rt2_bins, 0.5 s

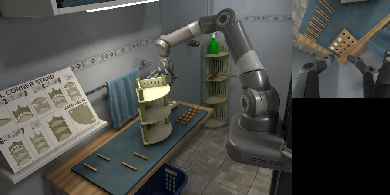R 603 -388 239, 10 -21 -97, 92 40 1, 37, tips 0 -31 176, 30 125 157, 0 29 178, -30 125 157. Base. Camera 100 949 802, 40 -82 -42, -91 -40 -9

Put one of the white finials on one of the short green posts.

0 127 117 43 124 129 120 193 128 128 128 128 128 128 128 128 128 128 128 128 128 128 128
